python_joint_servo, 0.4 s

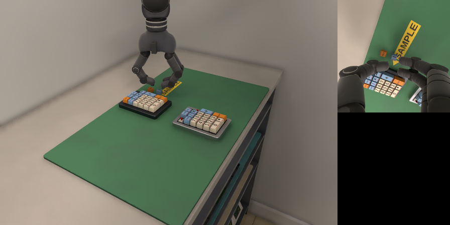R joints 107 17 -127 80 -61 21 -78, 900 -103 43, -1 0 -100, -63 -78 0, 20, tips 0 -22 159, 15 21 160, -15 20 160. Torso joints 696. Base. Camera 194 257 458, 73 -41 -55, -49 -87 -1
arm.servo_j([1.869, 0.291, -2.223, 1.395, -1.059, 0.375, -1.353])
arm.gripper.move(0.020)
arm.move_thumb(0.000, -0.022, 0.159)
arm.move_index(0.015, 0.021, 0.160)
arm.move_middle(-0.015, 0.020, 0.160)
torso.move(0.696)
base.move(0.000, 0.000, 0.000)

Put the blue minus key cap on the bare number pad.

arm.servo_j([1.820, 0.300, -2.184, 1.380, -1.080, 0.332, -1.380])
arm.gripper.move(0.021)
arm.move_middle(-0.015, 0.021, 0.160)
